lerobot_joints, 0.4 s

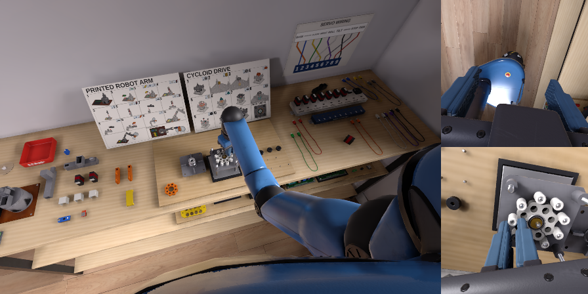R joints -4 21 77 0 -98 -16, 564 -183 968, 0 0 -100, -34 94 0, 11. L joints 86 -2 115 0 -113 0, 102 548 1012, 0 1 -100, 100 -8 0, 94. Torso joints 845. Base. Head -15 57. Camera 98 -18 1758, 53 -14 -84, -26 -97 0
{"right_j1.pos": -3.9, "right_j2.pos": 21.2, "right_j3.pos": 76.6, "right_j4.pos": -0.1, "right_j5.pos": -97.9, "right_j6.pos": -16.2, "right_grip.pos": 11, "left_j1.pos": 86.2, "left_j2.pos": -2.0, "left_j3.pos": 115.1, "left_j4.pos": 0.0, "left_j5.pos": -112.7, "left_j6.pos": -0.5, "left_grip.pos": 100, "t1.pos": 845.0, "forward.pos": 0.0, "left.pos": 0.0, "turn_left.pos": 0.0, "pan.pos": -14.8, "tilt.pos": 56.9}

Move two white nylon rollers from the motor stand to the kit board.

{"right_j1.pos": 1.2, "right_j2.pos": 17.7, "right_j3.pos": 84.8, "right_j4.pos": 0.0, "right_j5.pos": -102.6, "right_j6.pos": -21.2, "right_grip.pos": 0, "left_j1.pos": 86.2, "left_j2.pos": -2.1, "left_j3.pos": 115.3, "left_j4.pos": 0.0, "left_j5.pos": -112.7, "left_j6.pos": -0.5, "left_grip.pos": 100, "t1.pos": 844.9, "forward.pos": 0.0, "left.pos": 0.1, "turn_left.pos": 0.0, "pan.pos": -14.8, "tilt.pos": 56.9}
